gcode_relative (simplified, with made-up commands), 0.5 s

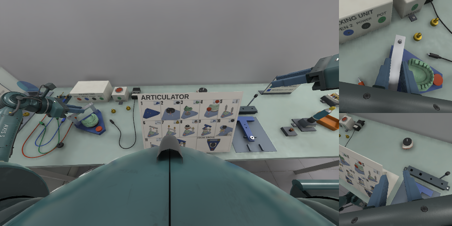R 408 -352 318, 53 46 -71, 65 -76 0, 30. L 477 463 89, 49 -37 -78, -61 -79 -1, 19. Base. Head 0 52. Camera 104 0 540, 62 0 -79, 0 -100 0

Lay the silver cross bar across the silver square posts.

T2 G91 G1 X0.5 Y0.0 Z0.5 A-0.1 B0.2 C0.1 S29.6
